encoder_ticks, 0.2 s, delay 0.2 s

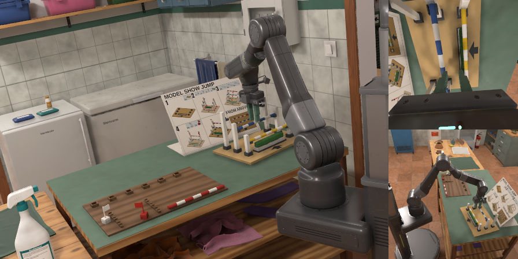R joints 30 42 69 0 69 -105, 520 -341 145, 0 0 -100, -97 26 0, 25. Torso joints 470. Base. Camera -603 1297 763, 64 -71 -30, -77 -62 -16
2388,2522,2837,2045,2832,856,25,470,0,0,2048

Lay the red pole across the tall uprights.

2297,2432,3006,2044,2752,962,28,470,0,0,2048
